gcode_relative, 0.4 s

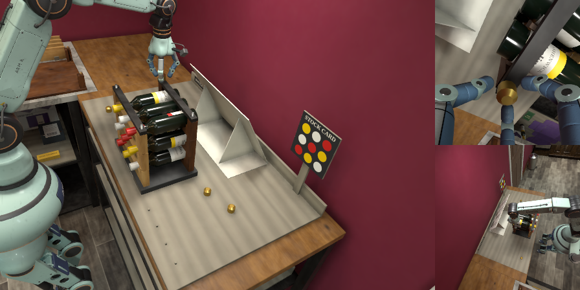R 522 112 296, 0 0 -100, -100 -2 0, 40, tips 0 -28 147, 24 14 147, -24 14 147. Base. Camera 121 -854 868, 44 62 -65, 86 -50 11

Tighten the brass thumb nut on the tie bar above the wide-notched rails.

G91 G1 X-0.7 Y0.8 Z1.0 A0.0 B0.0 C0.0 S29.2
M100 (thumb) 0.0 5.4 0.2
M100 (index) -4.8 -3.5 0.1
M100 (middle) 4.4 -2.5 -0.5
